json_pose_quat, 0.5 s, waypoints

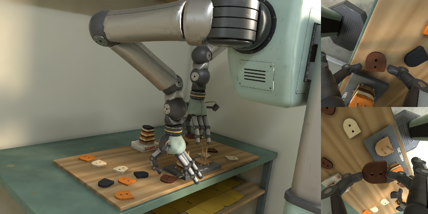R 395 -99 129, 0 0 -100, -91 41 0, 48, tips 0 -34 130, 23 86 141, 0 31 131, -23 86 141. L 328 92 31, 0 -2 -100, 91 40 -1, 52, tips 0 36 132, 23 -102 130, 0 -34 133, -23 -102 129. Base. Camera -311 822 444, 69 -70 -18, -70 -71 10
{"right": {"position": [0.395, -0.099, 0.129], "rotation": [0.000, 0.545, -0.839, -0.002], "gripper": 0.048, "thumb": [0.000, -0.034, 0.130], "index": [0.023, 0.086, 0.141], "middle": [0.000, 0.031, 0.131], "ring": [-0.023, 0.086, 0.141]}, "left": {"position": [0.328, 0.092, 0.031], "rotation": [0.004, 0.546, 0.838, -0.009], "gripper": 0.052, "thumb": [0.000, 0.036, 0.132], "index": [0.023, -0.102, 0.130], "middle": [0.000, -0.034, 0.133], "ring": [-0.023, -0.102, 0.129]}, "base": [0.000, 0.000, 0.000]}

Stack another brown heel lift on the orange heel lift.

{"right": {"position": [0.350, -0.118, 0.114], "rotation": [0.004, 0.703, -0.711, -0.002], "gripper": 0.032, "thumb": [0.000, -0.022, 0.126], "index": [0.023, 0.080, 0.144], "middle": [0.000, 0.013, 0.124], "ring": [-0.023, 0.080, 0.144]}, "left": {"gripper": 0.053, "thumb": [0.000, 0.036, 0.131], "ring": [-0.023, -0.102, 0.130]}}
